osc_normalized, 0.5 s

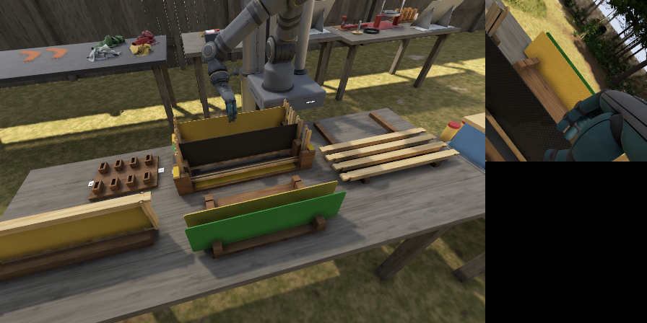R 301 -272 190, 13 -3 -99, 99 11 13, 24, tips 13 21 104, 17 58 105, 3 58 106. Base. Camera 971 -385 613, -71 16 -69, 25 97 -3

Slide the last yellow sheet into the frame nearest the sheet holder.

[0.745, -0.053, -0.071, 0.027, 0.006, -0.060, 0.39, 0.000, 0.000, 0.000, 0.000, 0.000, 0.000, 0.000, 0.000, 0.000, 0.000, 0.000, 0.000]
